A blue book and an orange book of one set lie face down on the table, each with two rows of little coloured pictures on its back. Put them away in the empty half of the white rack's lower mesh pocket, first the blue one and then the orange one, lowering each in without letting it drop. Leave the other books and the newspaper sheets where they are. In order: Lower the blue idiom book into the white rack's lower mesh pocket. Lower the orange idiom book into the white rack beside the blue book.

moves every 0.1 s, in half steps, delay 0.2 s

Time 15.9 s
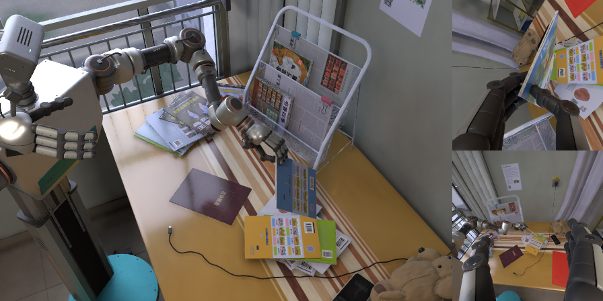C546 R416645414581533549551503414126t500425645i523574647m500574647r477574647e352694341 L532770502569552451443582506000t500512641i523497647m500496646r477495646e456725605

L499468564478476514500
L500470566479476516500
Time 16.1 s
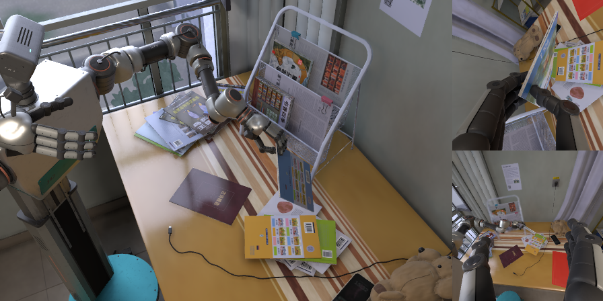C546 R416645414581533549551503414126t500425645i523574647m500574647r477574647e352694341 L532766509571553453438578495000t500512641i523497647m500496646r477495646e452723609

L499470564479478516500
L498470565479478516500
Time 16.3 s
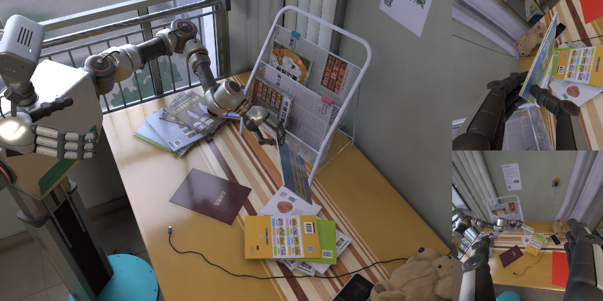C546 R416645414581533549551503414126t500425645i523574647m500574647r477574647e352694341 L532763516572554455434573482000t500512642i523497647m500496646r477496646e448721613

L498470565479476516500
L500470566479476516500
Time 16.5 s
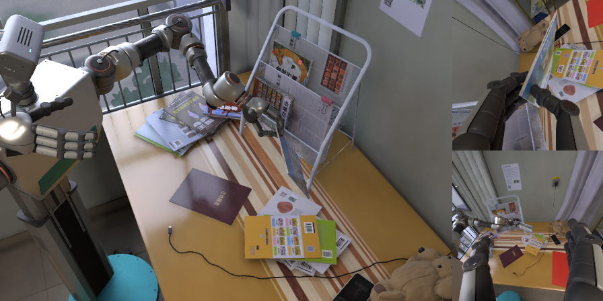C546 R416645414581533549551503414126t500425645i523574647m500574647r477574647e352694341 L532760523572555457432567471000t500513642i523497647m500496646r477496646e444718617

L500470566479476516500
L500470566479476516500
